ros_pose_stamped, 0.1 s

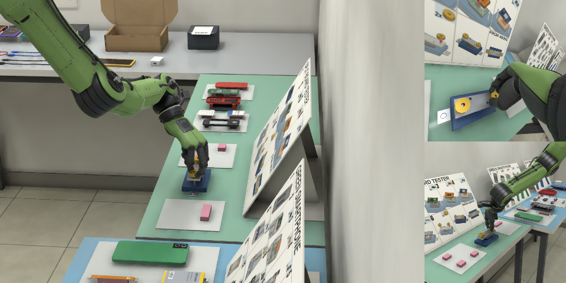R 297 -522 56, -4 -6 -100, -60 -79 7, 14, tips 13 30 124, 24 54 125, 5 63 126, -10 43 56. Base. Camera -1255 -899 869, 89 19 -42, 20 -98 -2
pose: {position: {x: 0.2969, y: -0.5224, z: 0.0562}, orientation: {x: 0.947, y: -0.319, z: -0.010, w: 0.035}}
gripper: {position: 0.0138}
thumb: {thumb_x: 0.0132, thumb_y: 0.0296, thumb_z: 0.1239}
index: {index_x: 0.0242, index_y: 0.0543, index_z: 0.1250}
middle: {middle_x: 0.0053, middle_y: 0.0626, middle_z: 0.1255}
ring: {ring_x: -0.0100, ring_y: 0.0427, ring_z: 0.0556}
base: {forward: 0.0000, left: 0.0000, turn_left: 0.000}

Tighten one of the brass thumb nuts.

pose: {position: {x: 0.2964, y: -0.5216, z: 0.0569}, orientation: {x: 0.947, y: -0.319, z: -0.010, w: 0.035}}
gripper: {position: 0.0000}
thumb: {thumb_x: 0.0186, thumb_y: 0.0531, thumb_z: 0.1155}
index: {index_x: 0.0213, index_y: 0.0439, index_z: 0.1205}
middle: {middle_x: 0.0056, middle_y: 0.0471, middle_z: 0.1185}
ring: {ring_x: -0.0100, ring_y: 0.0420, ring_z: 0.0561}
base: {forward: 0.0001, left: 0.0000, turn_left: 0.000}
